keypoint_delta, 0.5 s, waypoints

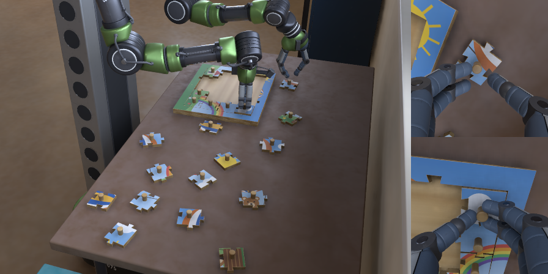R 126 807 1336, 0 100 1, -9 1 -100, 5, tips 0 -11 145, 12 12 147, -12 11 147. L 300 792 1518, 0 100 0, 99 0 12, 18, tips 0 18 146, 12 -17 147, -12 -17 147. Base. Camera 852, 0 58 82, 100 0 0

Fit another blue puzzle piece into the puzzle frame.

R500505500497500495498500504t500501500i500499500m500498499 L500500500505500501496500499t500500500i500500500m500500500 B500500500
